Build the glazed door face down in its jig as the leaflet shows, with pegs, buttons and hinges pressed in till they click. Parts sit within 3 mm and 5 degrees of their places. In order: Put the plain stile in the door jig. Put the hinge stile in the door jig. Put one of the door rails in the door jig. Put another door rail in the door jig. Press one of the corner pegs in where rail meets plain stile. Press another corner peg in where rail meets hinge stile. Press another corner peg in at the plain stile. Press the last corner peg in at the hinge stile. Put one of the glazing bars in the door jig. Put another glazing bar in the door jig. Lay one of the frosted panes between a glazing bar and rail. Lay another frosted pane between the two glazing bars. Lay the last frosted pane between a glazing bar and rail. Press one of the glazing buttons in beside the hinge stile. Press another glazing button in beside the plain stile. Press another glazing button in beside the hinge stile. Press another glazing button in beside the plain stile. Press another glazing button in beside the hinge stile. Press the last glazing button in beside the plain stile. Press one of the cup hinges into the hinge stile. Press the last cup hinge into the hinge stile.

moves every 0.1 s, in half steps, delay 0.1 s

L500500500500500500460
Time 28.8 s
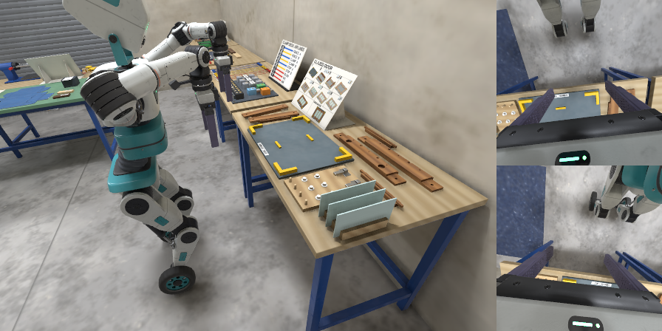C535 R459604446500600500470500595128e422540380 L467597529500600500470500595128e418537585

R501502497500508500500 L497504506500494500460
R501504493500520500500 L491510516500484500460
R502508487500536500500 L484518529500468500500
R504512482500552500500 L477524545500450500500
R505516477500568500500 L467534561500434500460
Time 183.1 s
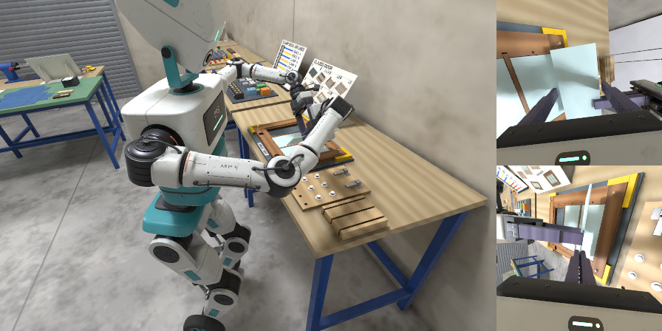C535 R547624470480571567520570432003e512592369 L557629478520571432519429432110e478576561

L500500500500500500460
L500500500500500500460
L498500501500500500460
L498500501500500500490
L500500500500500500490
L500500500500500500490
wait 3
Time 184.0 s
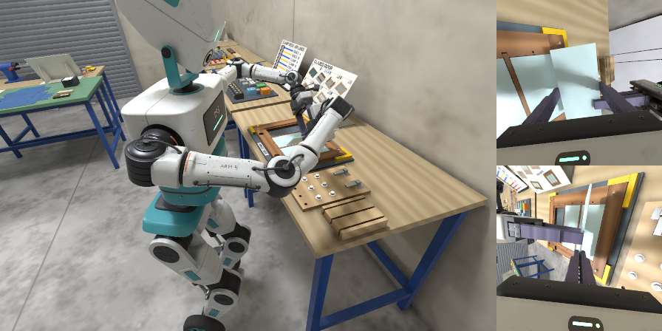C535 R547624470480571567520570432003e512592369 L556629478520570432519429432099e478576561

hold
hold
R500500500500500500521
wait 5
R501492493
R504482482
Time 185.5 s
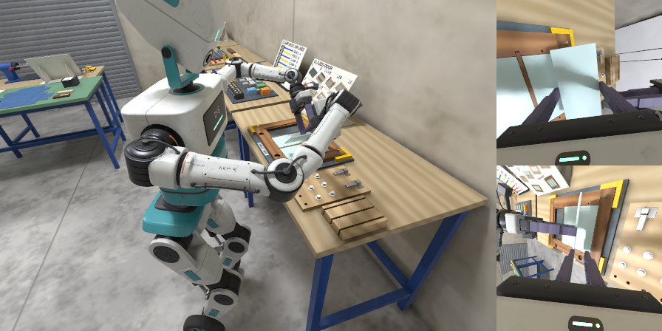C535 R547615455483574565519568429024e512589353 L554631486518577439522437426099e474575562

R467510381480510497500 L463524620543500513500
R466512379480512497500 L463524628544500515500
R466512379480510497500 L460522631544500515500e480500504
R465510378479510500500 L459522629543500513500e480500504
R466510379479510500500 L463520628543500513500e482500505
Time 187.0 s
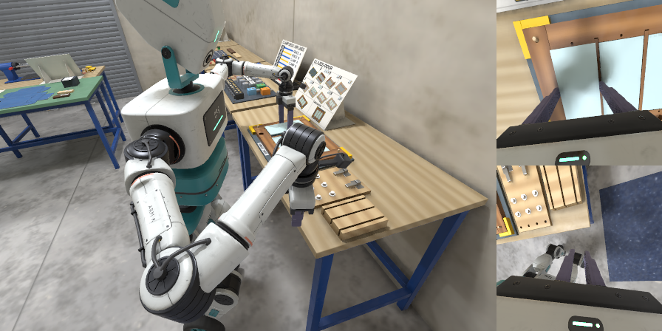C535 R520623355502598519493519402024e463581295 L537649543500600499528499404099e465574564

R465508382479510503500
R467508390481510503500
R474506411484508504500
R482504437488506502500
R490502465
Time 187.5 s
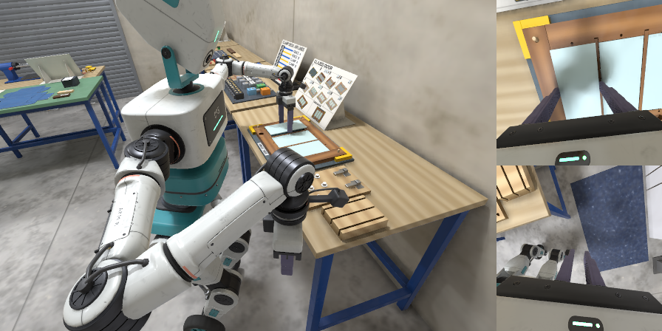C535 R511624327500600502485502401024e447578291 L537649542500600499528499404099e465574564

R495500487496502500500
hold
hold
hold
L499500498497500504500
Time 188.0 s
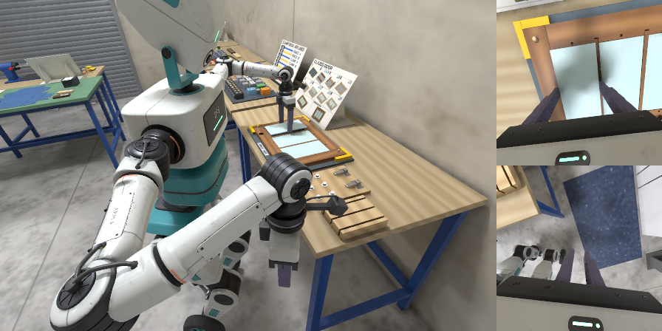C535 R510625324500600500483500401024e446578291 L537649543500600499528499404099e465574564

L499504498494500506500
L499508498
L500510500
L502506504
L503502505
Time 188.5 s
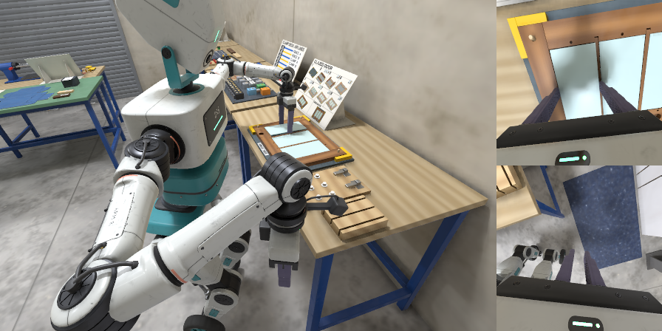C535 R510625324500600499483500401024e446578291 L537651542498600497528497404099e466574564

L500504504504500498500
L501506502507500496500
L499504498504500495500
L498502496501500497500
hold
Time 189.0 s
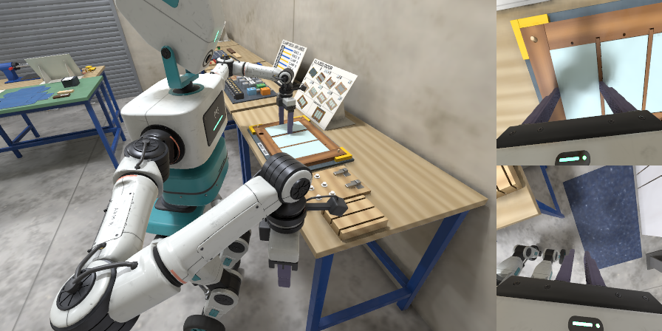C535 R510625324500600500483500401024e446578291 L537651543500600500528500404099e465574564

hold
L499502498501500502514
L500502500500500500507
hold
hold
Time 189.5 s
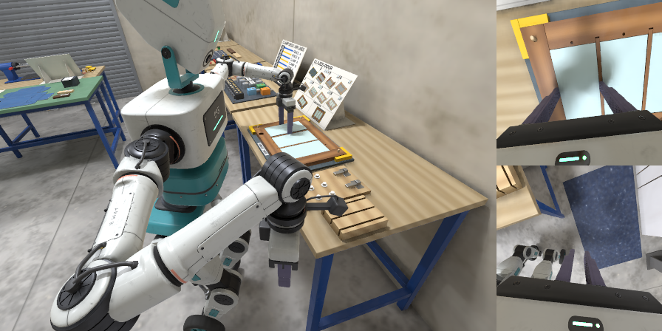C535 R510625324500600500483500401024e446578291 L537651543500600500528500404101e465574564

hold
hold
L500500500
L502486499
L502470495
L502462478
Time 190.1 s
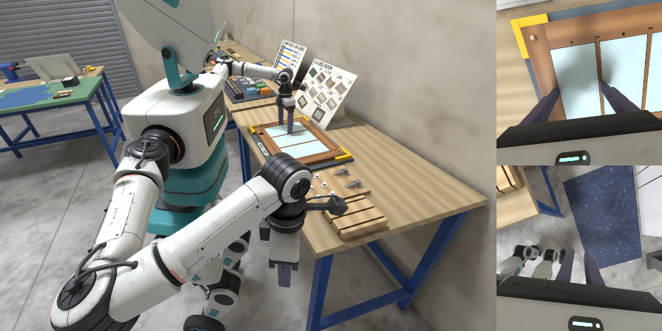C535 R510625324500600499483500401024e446578291 L537649542500600500528500404106e465574564

L502464458
L505478429
L506492403
L508498386
L508500382
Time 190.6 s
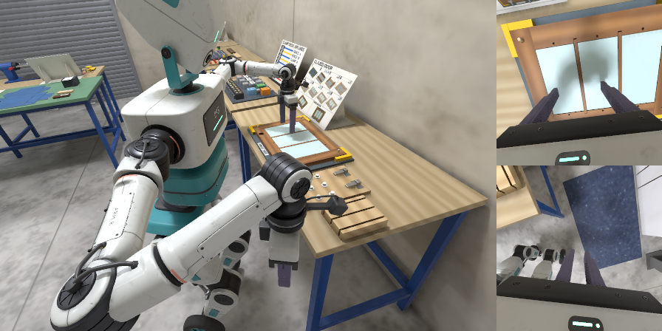C535 R510625324500600499483499401024e446578291 L538643527501600500528500404106e471575563

L508500382
L507500380498500501500e592510464
L509498379e592504456
L509498379e592508447
L507500380
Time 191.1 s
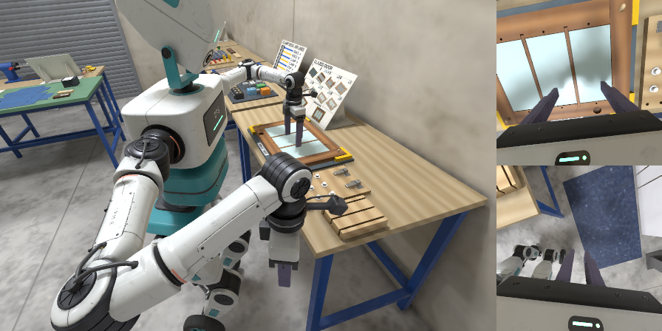C535 R510625324500600499483499401024e446578291 L540643491500600501528501404106e500579551

L507498380
L508498382
L510498381
L509500383
L507502391
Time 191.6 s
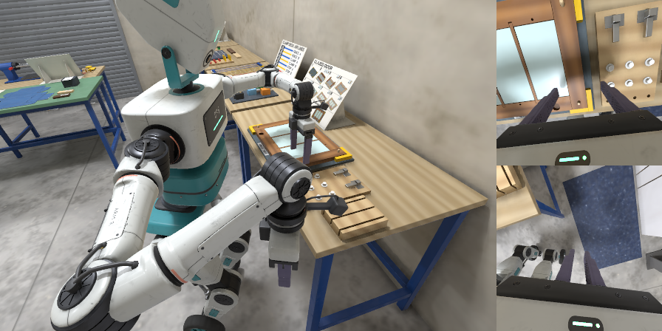C535 R510625324500600499483499401024e446578291 L543642458500600501528501404106e523582527

L505512413e538504427
L505524438e522508449
L503532469e509514475
L500534488e501516493
L501520497e498510501
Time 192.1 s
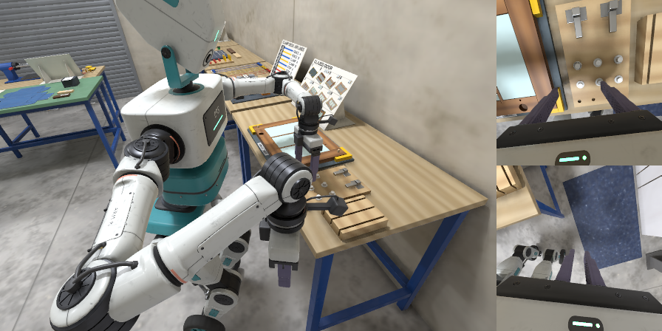C535 R510625324500600499483499401024e446578291 L544647441500600501528501404106e529584514

Le499502503
hold
hold
L500500500500500500460
L500500500500500500460
L500500500500500500460
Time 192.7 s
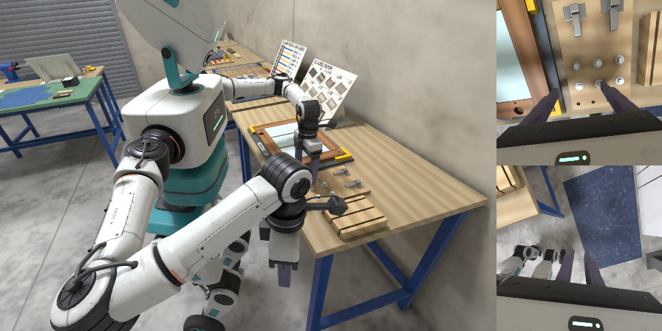C535 R510625324500600500483500401024e446578291 L544650440500600500528500404106e529585514

hold
L500500500500500500460
L500500500500500500460
L500500500500500500466
hold
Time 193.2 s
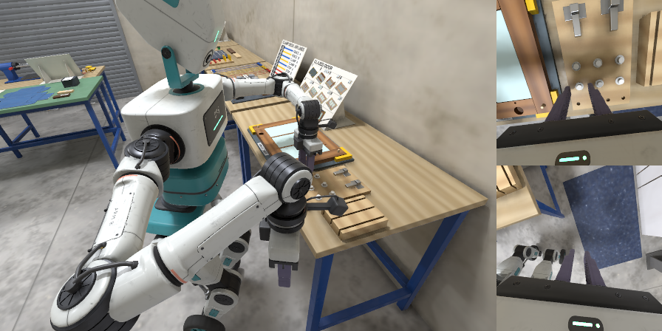C535 R510625324500600500483500401024e446578291 L544650441500600500528500404033e529585514

L500502500
L500514500
L500526500
L500524500
L500514500
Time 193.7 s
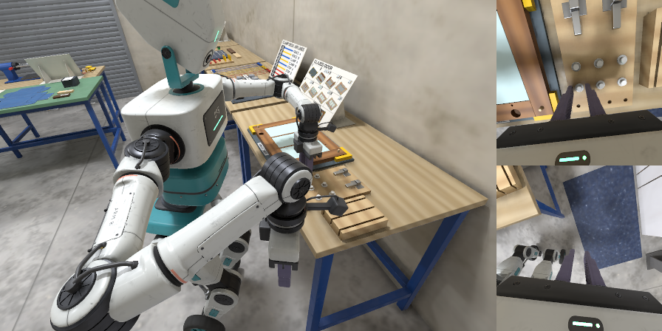C535 R510625324500600500483500401024e446578291 L544654441500600500528500404030e528587514

L500506500
hold
hold
L500500500500500500470
hold
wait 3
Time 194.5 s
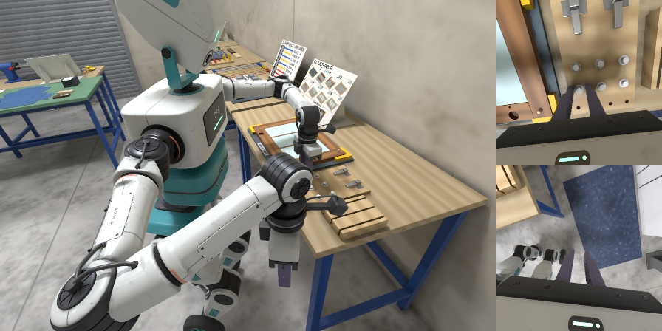C535 R510625324500600500483500401024e446578291 L544654441500600500528500404020e528587514

hold
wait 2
L500492500
L500476500
L496462509
L492452523
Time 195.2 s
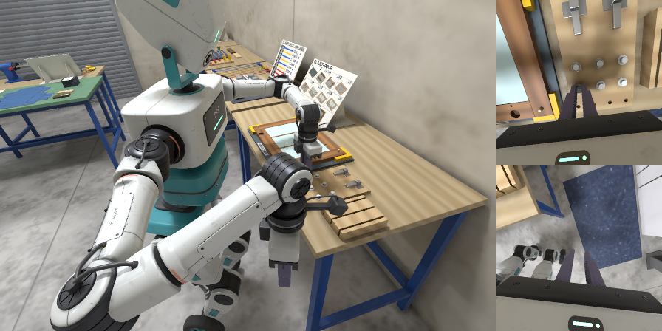C535 R510625324500600500483500401024e446578291 L544652441500600500528500404013e528586514

L483458548
L473474576
L466488596
L461492608
L459490613
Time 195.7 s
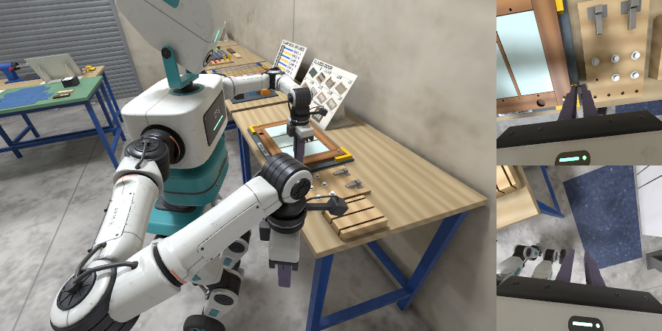C535 R510625324500600500483500401024e446578291 L537643459501600499528499404013e517581535

L458490614
L458490614
L458490614
L460490615
L460490615
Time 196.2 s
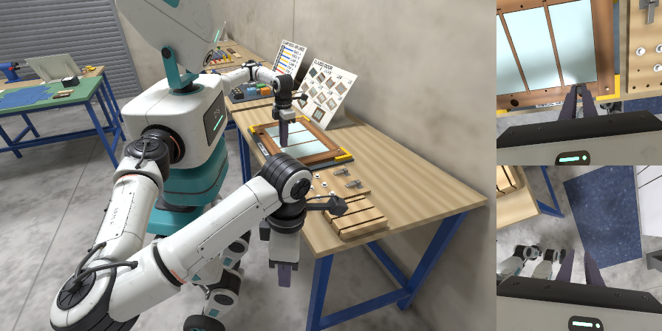C535 R510625324500600500483500401024e446578291 L526640491501600499528499404013e486577559

L460490615
L459490613
L458490612e371486509
L461490608e383494498
L467500591e413494491
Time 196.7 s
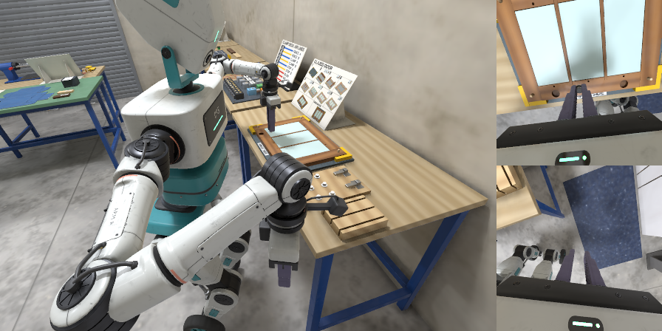C535 R510625324500600500483500401024e446578291 L516638519501600499528499404013e455572564

L476516568e442496490
L486528542e465496494
L494534519
L498528505
L500512500
